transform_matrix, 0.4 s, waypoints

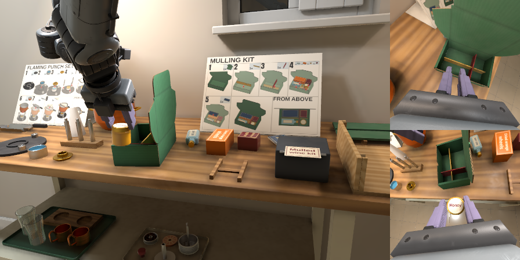R 163 -65 164, 18 59 -79, 91 -41 -10, 41. L 189 199 165, 59 -17 -79, -28 -96 0, 18. Base. Camera 137 -738 336, 28 91 -30, 95 -31 -6
right matrix: 0.385 0.905 0.180 0.163 0.693 -0.412 0.591 -0.065 0.610 -0.103 -0.786 0.164; gripper: 0.041
left matrix: 0.758 -0.281 0.588 0.189 -0.222 -0.960 -0.173 0.199 0.613 0.001 -0.790 0.165; gripper: 0.018
base: 0.000 0.000 0.000

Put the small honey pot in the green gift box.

right matrix: 0.419 0.889 0.187 0.184 0.674 -0.442 0.592 0.084 0.608 -0.122 -0.784 0.133; gripper: 0.036
left matrix: 0.758 -0.281 0.589 0.189 -0.222 -0.960 -0.173 0.199 0.614 0.000 -0.790 0.166
